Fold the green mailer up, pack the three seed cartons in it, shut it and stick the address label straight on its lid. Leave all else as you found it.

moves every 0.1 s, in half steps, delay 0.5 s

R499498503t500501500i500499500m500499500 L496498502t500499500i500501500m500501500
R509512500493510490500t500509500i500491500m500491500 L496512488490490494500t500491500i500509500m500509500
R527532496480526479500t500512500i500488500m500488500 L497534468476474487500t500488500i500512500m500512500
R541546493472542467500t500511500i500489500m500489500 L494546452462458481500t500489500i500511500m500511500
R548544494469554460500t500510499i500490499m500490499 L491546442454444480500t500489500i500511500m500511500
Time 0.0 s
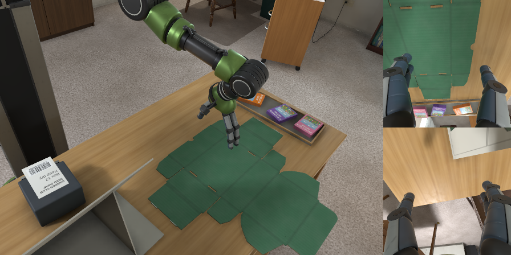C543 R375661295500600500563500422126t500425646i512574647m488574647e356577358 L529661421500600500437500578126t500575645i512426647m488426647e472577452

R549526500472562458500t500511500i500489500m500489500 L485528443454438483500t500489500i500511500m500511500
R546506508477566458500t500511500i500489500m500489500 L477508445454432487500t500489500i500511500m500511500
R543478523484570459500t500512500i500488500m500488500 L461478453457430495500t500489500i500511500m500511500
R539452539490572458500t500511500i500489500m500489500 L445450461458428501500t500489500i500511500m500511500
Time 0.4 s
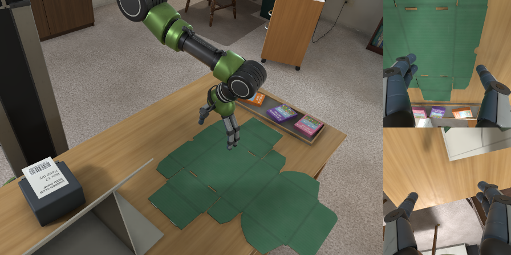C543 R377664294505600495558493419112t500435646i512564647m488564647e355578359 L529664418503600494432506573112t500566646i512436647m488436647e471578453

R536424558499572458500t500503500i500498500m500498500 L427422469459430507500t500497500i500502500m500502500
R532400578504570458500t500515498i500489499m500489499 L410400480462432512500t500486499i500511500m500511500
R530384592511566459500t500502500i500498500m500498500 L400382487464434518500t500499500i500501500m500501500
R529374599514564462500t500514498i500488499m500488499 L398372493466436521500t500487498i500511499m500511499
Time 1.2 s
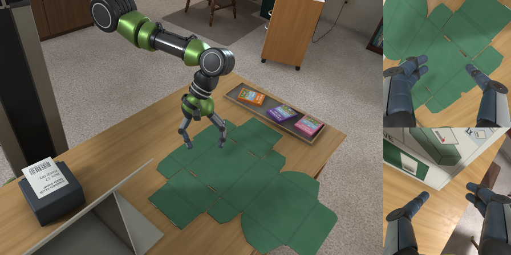C543 R391657301529589465484469406065t500459645i512542647m488542647e344595384 L518657404527590465405530504067t500542646i512458647m488458647e449595468

R512356581533542472500 L418356510480456537500
R504358585535536476500 L419358516483464538500
R500382572529526481500 L432384516488474530500
R497424548 L453424514492484520500
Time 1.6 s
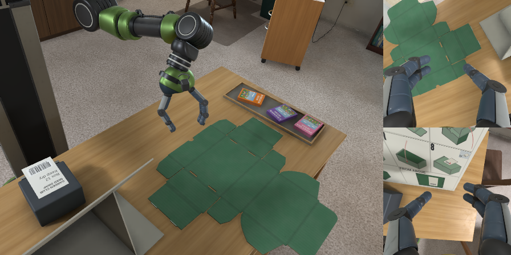C543 R396635317534586463445486417064t500459645i512540646m488540646e338601403 L502635402528587459407513465065t500541646i512460646m488460646e432601478

hold
hold
hold
hold
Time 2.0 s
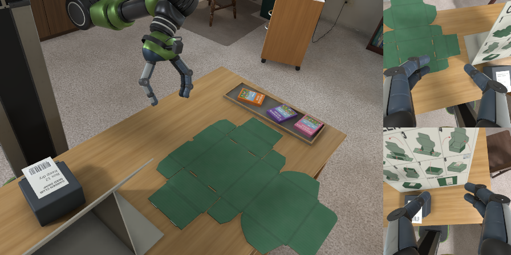C543 R398616328538587469430505429066t500458646i512541646m488541646e336602407 L491616403522587456416494447066t500542646i512459646m488459646e428602481

hold
hold
hold
R497496504 L497496504
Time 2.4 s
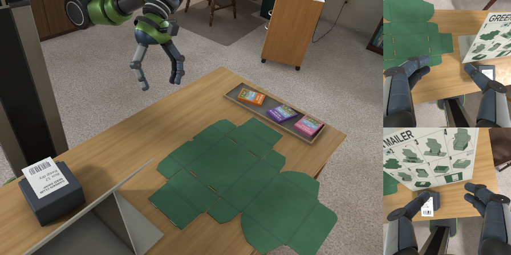C543 R398609332540587472427512433066t500458646i512541646m488541646e336602408 L487609404518587455419488443066t500542646i512459646m488459646e427602482

hold
hold
L499498503
hold
hold
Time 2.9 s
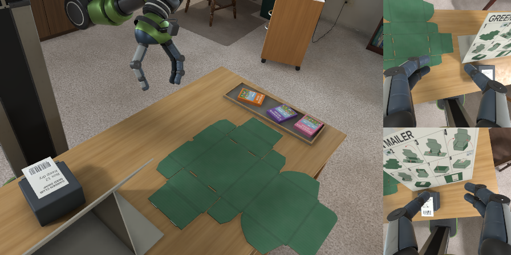C543 R397609332540587472427512433066t500458646i512541646m488541646e336602408 L487609405518587455419488443066t500542646i512459646m488459646e427602482

E497499
E478496
E449490
E421484
E410482
E422484
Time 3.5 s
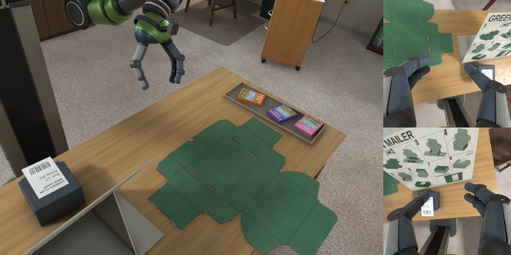C543 R397609332540587472427512433066t500458646i512541646m488541646e336602408 L487609405518587455419488443066t500542646i512459646m488459646e427602482

hold
hold
hold
hold
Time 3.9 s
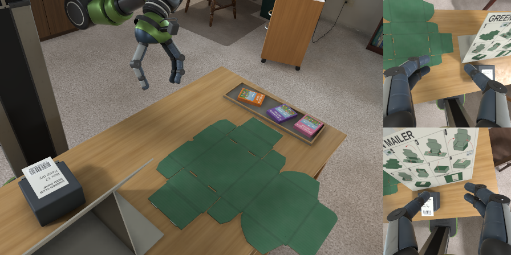C543 R397609332540587472427512433066t500458646i512541646m488541646e336602408 L487609405518587455419488443066t500542646i512459646m488459646e427602482

hold
hold
hold
B500502500
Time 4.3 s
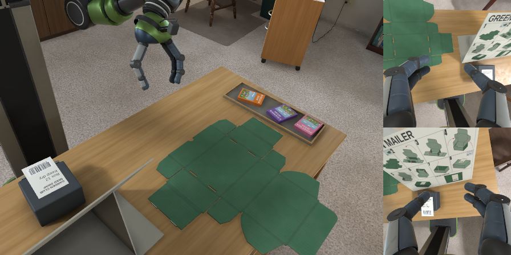C543 R397609332540587472427512433066t500458646i512541646m488541646e336602408 L487609405518587455419488443066t500542646i512459646m488459646e427602482

B499509502
B497520506
R502498507 B495532510
B493544512
B492553515
B491560517
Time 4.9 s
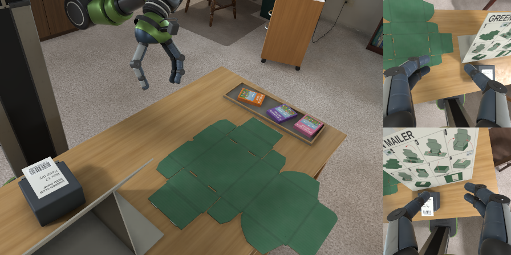C543 R397609332540587472427512433066t500458646i512541646m488541646e336602408 L487609405518587455419488443066t500542646i512459646m488459646e427602482

B490563518
B490565518
B490563518
B491560517
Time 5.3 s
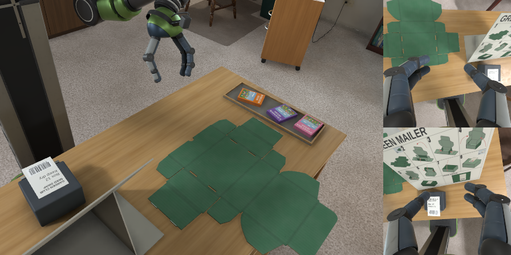C543 R408609341541587474429513431066t500458646i512541646m488541646e345602416 L495609416520588456420488441066t500542646i512459646m488459646e434602492

B491554516
B493546513
B495536510
L493498496 B497524507
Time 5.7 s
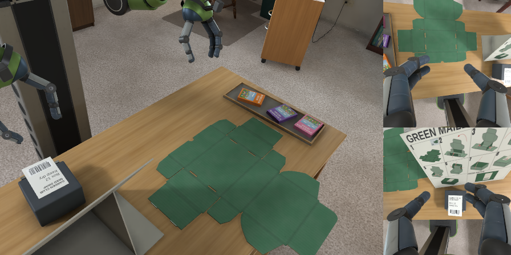C543 R435609367542587476433512427066t500458646i512541646m488541646e370602439 L518609446522587457424488437066t500542646i512459646m488459646e454602521

B498512504
hold
R492500494
hold
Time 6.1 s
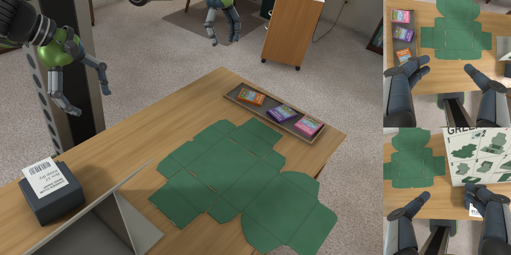C543 R452609385543587477435512425066t500458646i512541646m488541646e381602452 L532609467523587457426487434066t500542646i512459646m488459646e463602536

hold
hold
hold
R500502503 L500504503
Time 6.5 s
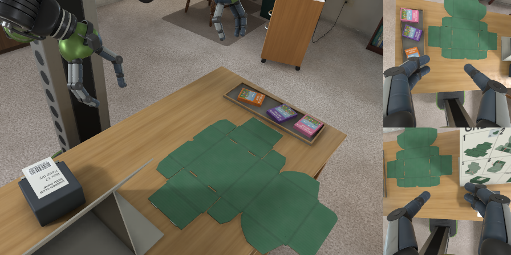C543 R457609390543587478436512424066t500458646i512541646m488541646e386602457 L537609474524587458427487433066t500542646i512459646m488459646e467602542

R497514500e501514499 L497512500e501514499
R496528498e501528499 L496526498e501528499
R497542500e501544499 L497542500e501544499
R499556501e500552500 L499556501e500552500
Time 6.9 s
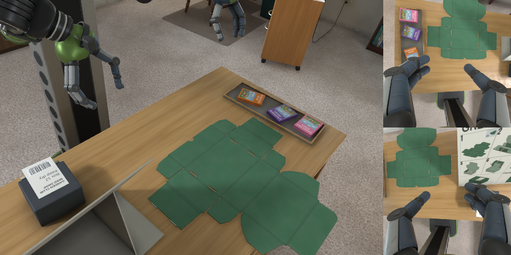C543 R457609390543587478437512424066t500458646i512541646m488541646e386602457 L536609473524587458427488433066t500542646i512459646m488459646e466602542

R500564503e498558504 L500566503e496558501
R500568503e498560504 L500568503e496560501
R499564501e499560501 L497564503e499560501
R497562503e500560500 L497560503e500560500
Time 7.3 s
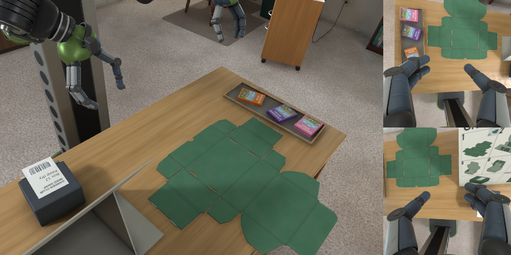C543 R457611390543587478437512424066t500458646i512541646m488541646e386605457 L536611473524587458427488433066t500542646i512459646m488459646e466605542

R496560501e500560500 L497560500e500560500
R499556501e501560499 L499556501e501560499
R499556501e501560499 L499558501e501560499
R499556501e501560499 L499558501e501560499
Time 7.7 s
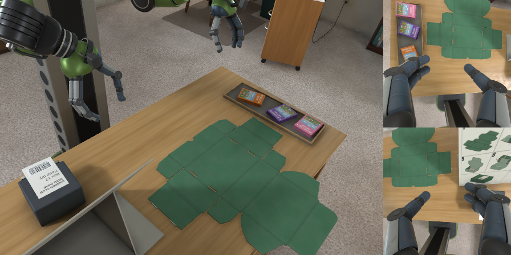C543 R457620390543587478436512424066t500458646i512541646m488541646e386612457 L536620473524587458427488433066t500542646i512459646m488459646e466612542

R499558501e501560499 L499558501e501560499
R499558501e501560499 L499558501e501560499
R499560501e500560500 L499560501e501560499
R499558501e501560499 L499556501e501560499
